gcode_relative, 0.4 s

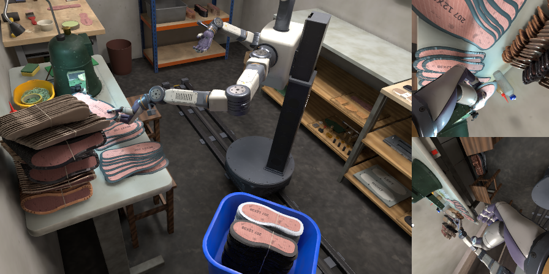R 519 -25 929, -3 95 31, 11 31 -94, 47, tips 15 16 124, 21 78 125, 4 77 125, -12 78 122, -27 80 110. L 522 748 905, 86 49 10, -7 -8 99, 0, tips 15 -37 124, 21 -51 126, 4 -52 124, -13 -50 122, -28 -50 110. Base. Camera -250 1540 1706, 30 -70 -65, -90 -44 6

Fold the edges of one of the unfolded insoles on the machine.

T1 G91 G1 X0.0 Y0.0 Z0.0 A0.0 B0.0 C0.0 S46.9
T2 G91 G1 X3.7 Y16.4 Z0.2 A-0.1 B0.0 C-5.1 S0.0
